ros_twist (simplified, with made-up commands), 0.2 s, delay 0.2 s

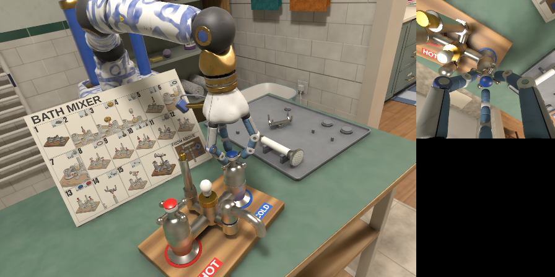R 682 37 165, 3 2 -100, -18 98 2, 37, tips 0 -26 147, 23 13 147, -23 13 146. Base. Camera 1070 -242 498, -74 43 -52, 56 81 -13

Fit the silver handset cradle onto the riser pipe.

twist: {linear: {x: -0.037, y: 0.083, z: 0.043}, angular: {x: 0.05, y: 0.05, z: -0.53}}
gripper: {position: 0.052}
thumb: {thumb_x: 0.000, thumb_y: -0.008, thumb_z: 0.000}
index: {index_x: 0.006, index_y: 0.005, index_z: 0.000}
middle: {middle_x: -0.009, middle_y: 0.006, middle_z: 0.000}
cmd_vel: {linear: {x: 0.000, y: 0.000}, angular: {z: 0.00}}
